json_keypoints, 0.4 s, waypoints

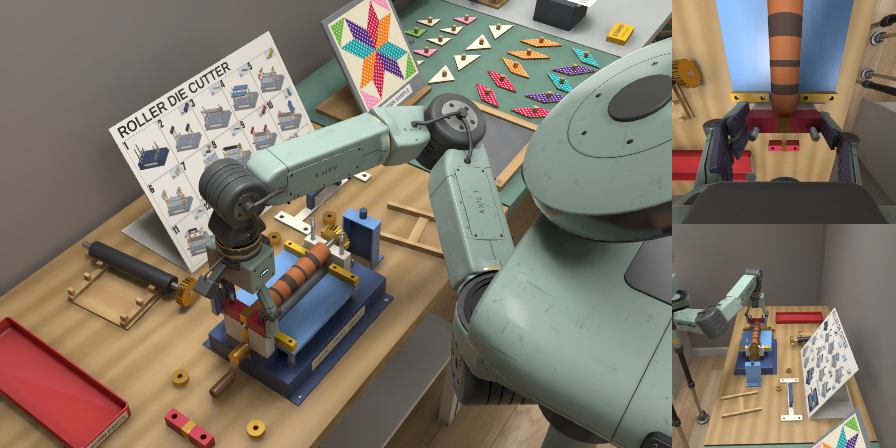R 592 82 140, 0 0 -100, -100 0 0, 83. Base. Camera 59 607 1022, 42 -60 -68, -81 -58 1
{"arm": {"points": [592.2, 82.6, 260.0, 643.9, 82.2, 140.0, 540.5, 82.6, 140.0]}, "base": [0.0, 0.0, 0.000]}

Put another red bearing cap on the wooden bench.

{"arm": {"points": [593.5, 83.2, 307.5, 640.9, 83.9, 187.6, 546.4, 82.2, 187.5]}, "base": [-0.1, -0.1, 0.000]}
